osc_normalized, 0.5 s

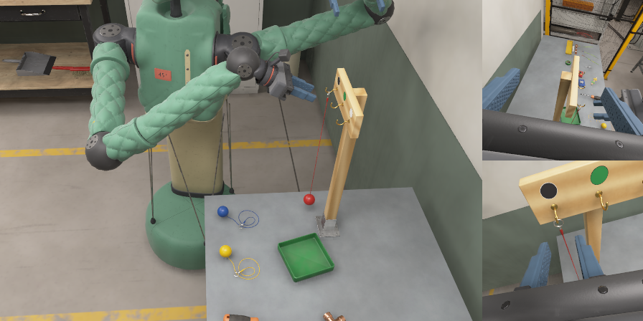R 507 476 520, -11 89 -44, 99 12 -2, 34. L 392 582 718, 90 22 -38, 21 -97 -8, 110. Camera 1574 377 1279, -71 -6 -70, -10 99 2

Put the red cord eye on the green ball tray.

[-0.018, 0.061, -0.037, -0.032, -0.035, 0.051, 0.38, -0.001, -0.007, 0.002, 0.000, 0.000, 0.000, -1.00]
